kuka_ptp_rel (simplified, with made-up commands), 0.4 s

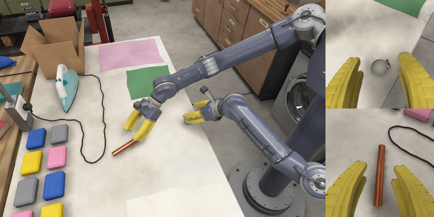R joints 43 34 -31 84 -164 71 -5, 813 -340 949, 74 12 -66, 16 -99 0, 49. L joints 53 -3 -71 92 -160 73 -6, 528 -310 947, 26 -70 -67, -93 -36 0, 67. Camera 964 216 1698, -33 -60 -73, -87 50 -3

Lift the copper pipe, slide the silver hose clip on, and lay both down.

R: PTP_REL {A1 0.47, A2 0.05, A3 -1.84, A4 -2.22, A5 1.39, A6 -2.98, A7 1.11}
R: GRIP(47.7)
L: PTP_REL {A1 0.18, A2 -0.65, A3 -1.78, A4 -1.72, A5 -1.03, A6 -1.98, A7 3.09}
L: GRIP(65.7)
